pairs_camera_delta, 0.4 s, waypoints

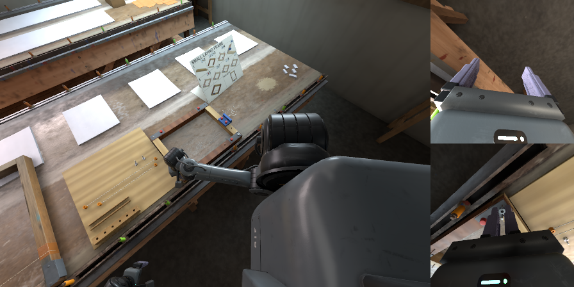R -165 162 836, 0 49 87, -96 25 -15, 15. L -316 568 678, 0 50 87, -12 86 -49, 94. Base. Head -83 60. Camera 1654, 0 -50 -87

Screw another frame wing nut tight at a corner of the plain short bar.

R: position x=+0 y=+0 z=+0 rotation rx=+0.0 ry=-27.3 rz=-47.7 grip=+20 | L: position x=+0 y=+0 z=+0 | base forward=+0 left=+0 turn_left=+0.0
